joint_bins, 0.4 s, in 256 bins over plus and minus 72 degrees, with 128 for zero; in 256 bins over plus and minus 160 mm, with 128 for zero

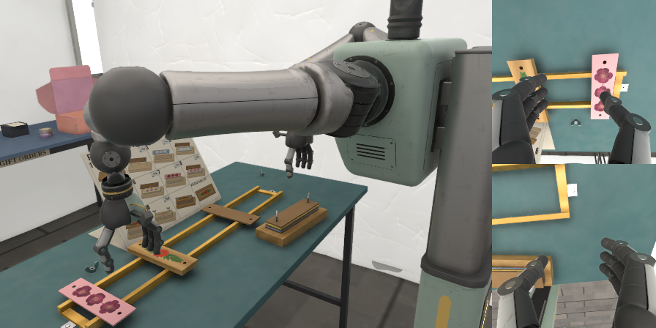R joints 113 41 -125 120 -66 5 -111, 450 -220 117, 0 -3 -100, 10 -99 3, 83, tips 0 -52 145, 23 50 147, 0 49 147, -23 49 147. L joints 114 77 -123 107 -78 4 27, 436 458 115, 0 -4 -100, 4 100 -4, 83, tips 0 51 145, 23 -50 146, 0 -50 146, -23 -50 146. Torso joints 757. Base. Camera -225 821 554, 62 -71 -32, -76 -65 -3

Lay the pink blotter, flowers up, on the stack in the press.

128 128 128 128 128 128 128 170 128 128 128 128 128 128 128 128 128 128 128 128 117 128 126 107 138 129 120 170 128 128 128 128 128 128 128 128 128 128 128 128 128 128 128 128
